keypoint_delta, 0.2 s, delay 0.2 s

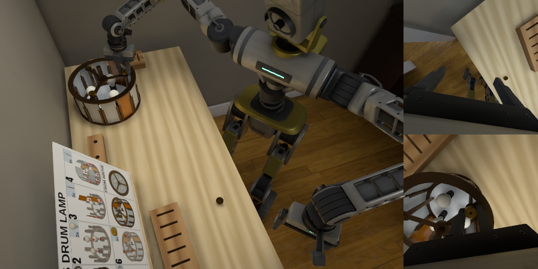R -294 808 894, 0 100 0, 100 0 -8, 26. L 275 727 206, -1 100 0, -89 -1 45, 110. Base. Camera 969, 3 81 58, 100 -4 0

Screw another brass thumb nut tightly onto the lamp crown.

R500501500534500513467500487 L500500500 B500500500
